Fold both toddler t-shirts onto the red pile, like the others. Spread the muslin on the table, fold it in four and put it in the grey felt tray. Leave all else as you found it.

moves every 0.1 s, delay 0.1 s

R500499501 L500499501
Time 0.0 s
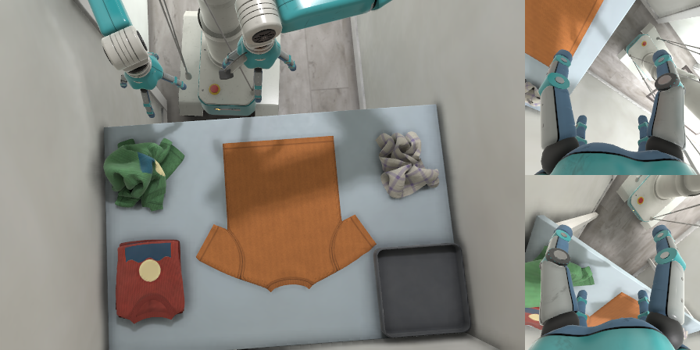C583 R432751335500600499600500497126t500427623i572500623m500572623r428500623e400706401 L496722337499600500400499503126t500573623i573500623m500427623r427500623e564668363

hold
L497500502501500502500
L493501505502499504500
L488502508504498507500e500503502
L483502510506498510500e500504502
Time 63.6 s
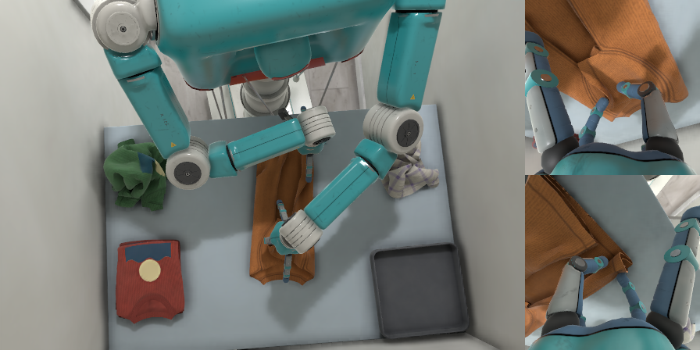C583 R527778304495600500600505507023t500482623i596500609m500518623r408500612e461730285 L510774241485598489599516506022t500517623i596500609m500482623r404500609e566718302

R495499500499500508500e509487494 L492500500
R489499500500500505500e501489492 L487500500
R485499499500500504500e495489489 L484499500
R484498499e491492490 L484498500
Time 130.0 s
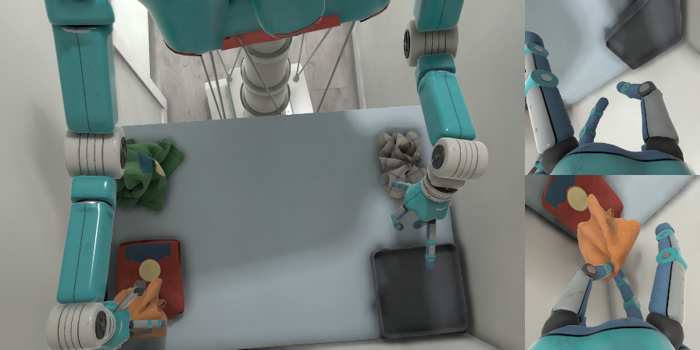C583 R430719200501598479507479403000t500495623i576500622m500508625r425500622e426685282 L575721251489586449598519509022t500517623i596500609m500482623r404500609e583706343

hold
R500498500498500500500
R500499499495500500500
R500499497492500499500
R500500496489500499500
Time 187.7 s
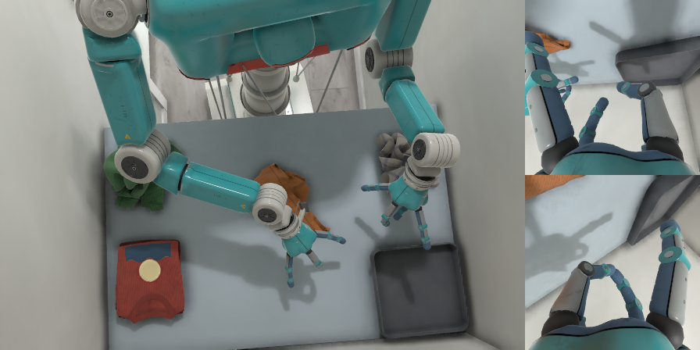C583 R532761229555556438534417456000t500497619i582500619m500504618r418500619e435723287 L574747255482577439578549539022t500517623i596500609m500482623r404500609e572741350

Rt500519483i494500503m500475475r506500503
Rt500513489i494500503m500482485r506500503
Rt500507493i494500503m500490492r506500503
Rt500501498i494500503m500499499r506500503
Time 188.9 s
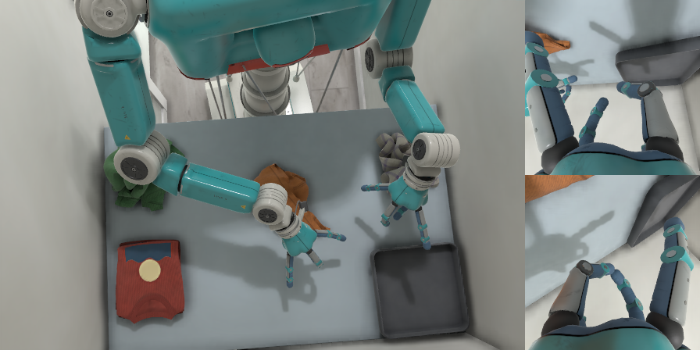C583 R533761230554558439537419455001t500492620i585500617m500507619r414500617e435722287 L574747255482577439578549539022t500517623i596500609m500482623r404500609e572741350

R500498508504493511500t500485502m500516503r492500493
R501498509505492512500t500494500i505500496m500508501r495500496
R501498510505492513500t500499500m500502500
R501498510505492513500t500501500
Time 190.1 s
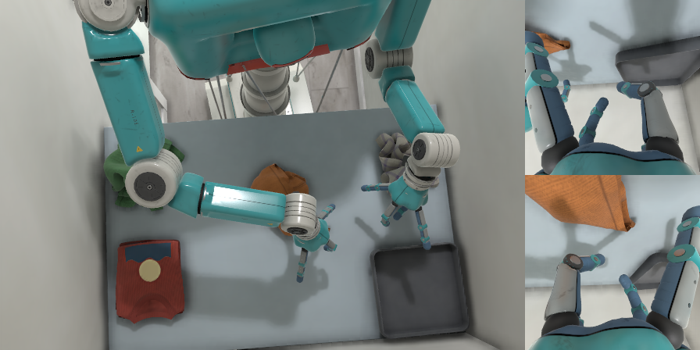C583 R533762241526592472588465468032t500477623i596500608m500523623r403500608e449701273 L574747255482577439578549539022t500517623i596500609m500482623r404500609e572741350

R501500505503488509500
R501501506502486507500
R500500506502485505500
R500500506502485505500
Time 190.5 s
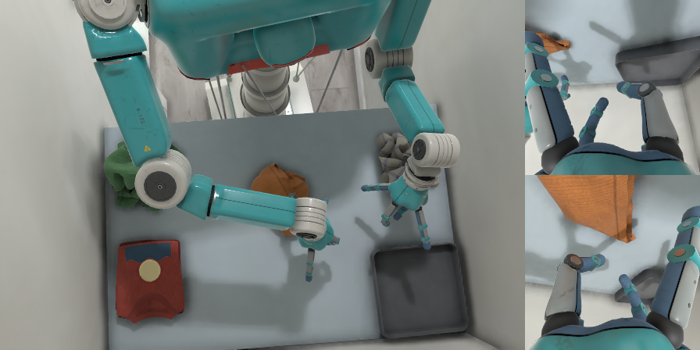C583 R533763244521596480596477486032t500477623i596500608m500523623r403500608e453699272 L574747255482577439578549539022t500517623i596500609m500482623r404500609e572741350

R500500505502485505500
R501501505502484505500
R501501505501484505500
R500501505501485505500
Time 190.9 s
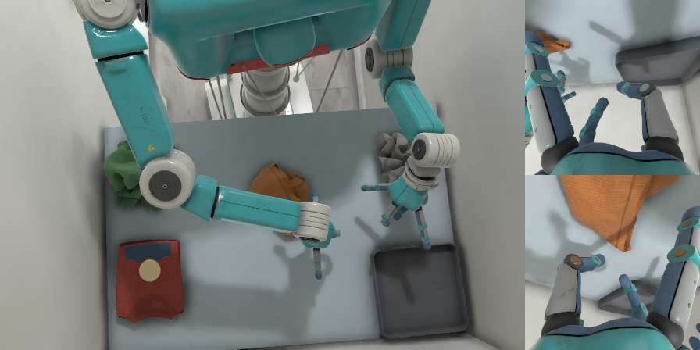C583 R533764246517598487598484509032t500477623i596500608m500523623r403500608e456697272 L574747255482577439578549539022t500517623i596500609m500482623r404500609e572741350

R500502505502485505500
R501503505502485505500
R501503504502485505500
R500503504502485505500
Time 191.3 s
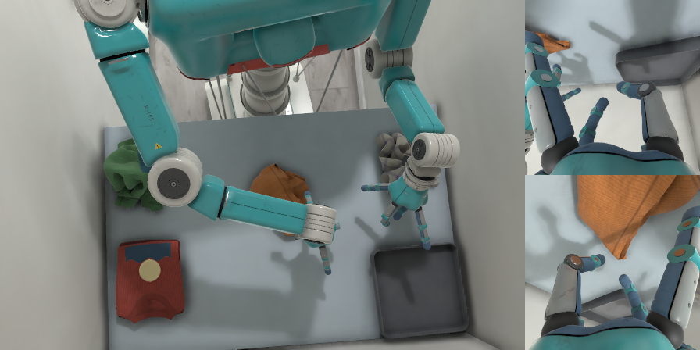C583 R533765248511599493595491531032t500477623i596500608m500523623r403500608e460696273 L574747255482577439578549539022t500517623i596500609m500482623r404500609e572741350

R500504504501484505500
R500505503501484505500
R501506503502485505500
R500507502502485505500
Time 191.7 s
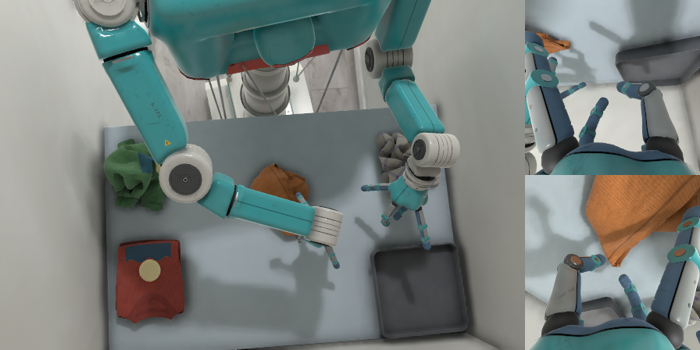C583 R533768249505600498585497552032t500477623i596500608m500523623r403500608e465696275 L574747255482577439578549539022t500517623i596500609m500482623r404500609e572741350

R500509501501487504500
R500512501501490503500
R500515501500494502500
R500516501500498501500
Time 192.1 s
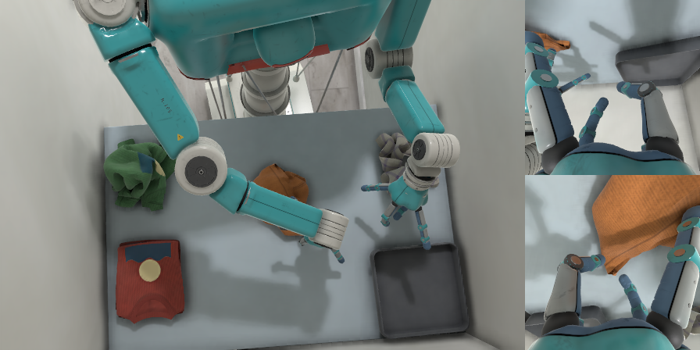C583 R533773249500600500577500564032t500477623i596500608m500523623r403500608e470696278 L574747255482577439578549539022t500517623i596500609m500482623r404500609e572741350

R499512501
hold
R500500500
hold
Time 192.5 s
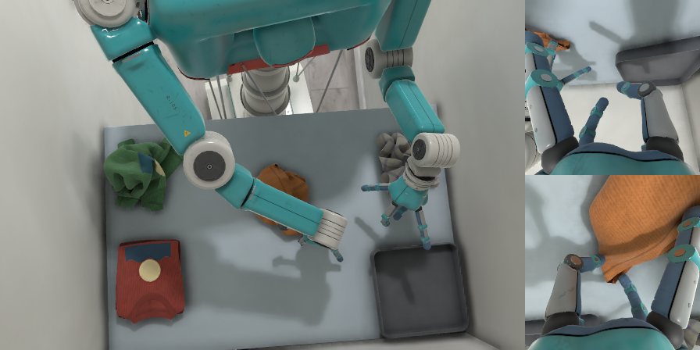C583 R533777249500600500576500565032t500477623i597500608m500523623r403500608e473698281 L574747255482577439578549539022t500517623i596500609m500482623r404500609e572741350

hold
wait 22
R499500501
hold
R500501501
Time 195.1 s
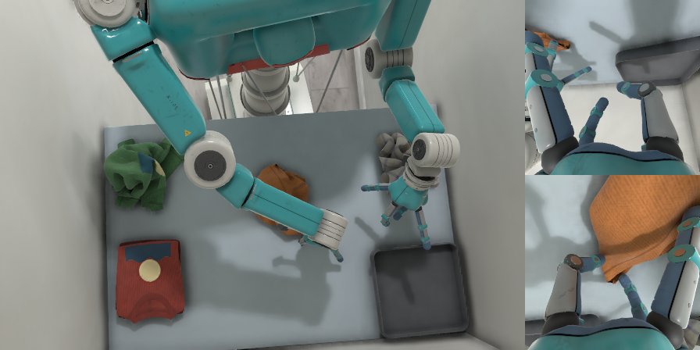C583 R533777249500600500576500564032t500477623i597500608m500523623r403500608e473699281 L574747255482577439578549539022t500517623i596500609m500482623r404500609e572741350

R500501501
R500502501
hold
R500501501
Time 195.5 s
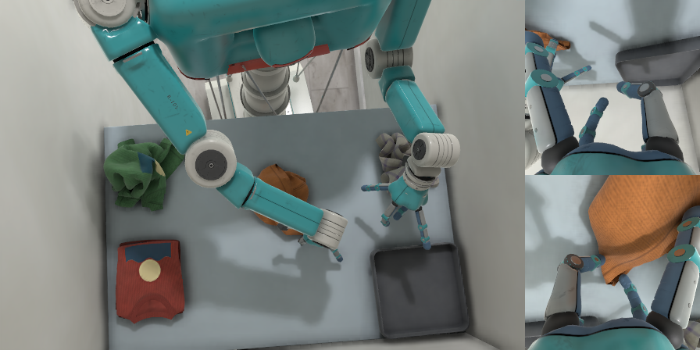C583 R533779249500600500576500565032t500477623i597500608m500523623r403500608e474699282 L574747255482577439578549539022t500517623i596500609m500482623r404500609e572741350

R500501500
R500502500
R500501501
R500501501i499500501
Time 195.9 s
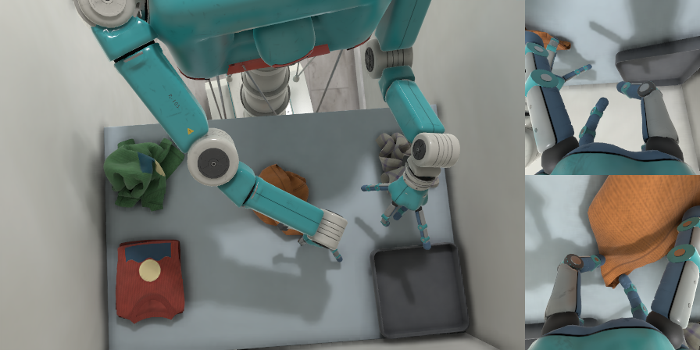C583 R533780249500600500576500564032t500477623i597500608m500523623r403500608e475699283 L574747255482577439578549539022t500517623i596500609m500482623r404500609e572741350

R499501500
hold
R500500501
hold
hold
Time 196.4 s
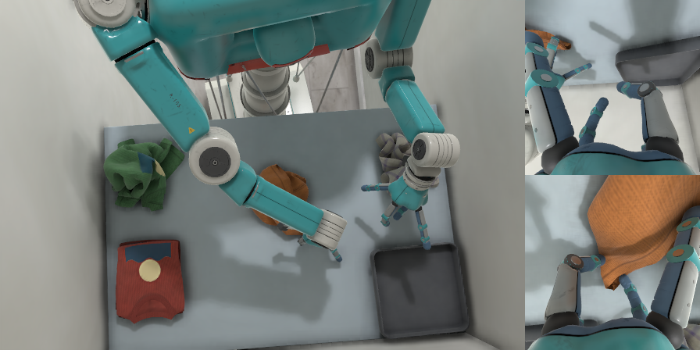C583 R533780249500600500576500564032t500478623i597500608m500523623r403500608e476700284 L574747255482577439578549539022t500517623i596500609m500482623r404500609e572741350

Rt500501500m500498500
Rt500504500m500496500
R499500501m500496500
R499501501t500504500m500496500
Rt500504500m500496500
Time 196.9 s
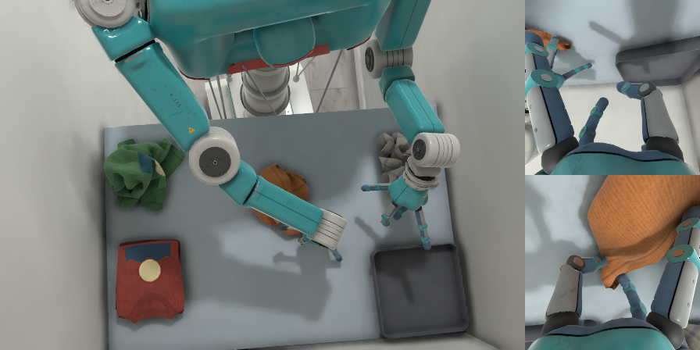C583 R533780249500600500576500564024t500481623i597500608m500519623r403500608e475700283 L574747255482577439578549539022t500517623i596500609m500482623r404500609e572741350

R500501501t500504501m500496501
Rt500504501m500496501
Rt500504500m500496500
R499502501t500505500m500495500
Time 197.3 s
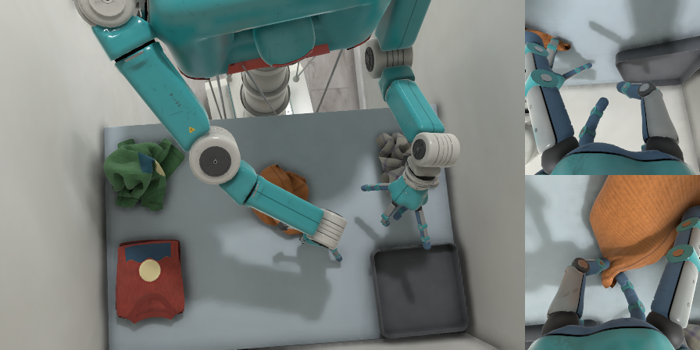C583 R533780249500600500576500565015t500486623i597500608m500515623r403500608e476700284 L574747255482577439578549539022t500517623i596500609m500482623r404500609e572741350

Rt500505500m500495500
Rt500504500
Rt500505500m500495500
R499501501t500500499m500495500
Rt500510494i498500501m500485491r501500501
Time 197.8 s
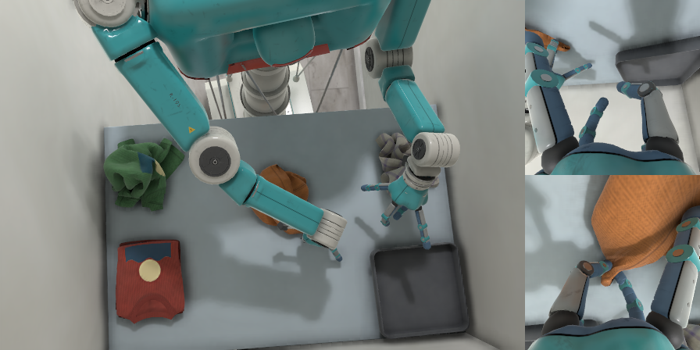C583 R533780249500600500576500565007t500491624i596500608m500511624r403500608e475700283 L574747255482577439578549539022t500517623i596500609m500482623r404500609e572741350

Rt500523483i496500503m500468474r503500503
Rt500532472i495500504m500460456r506500505
R500501500t500531472i495500504m500461456r507500505
Rt500531473i495500504m500461457r506500505
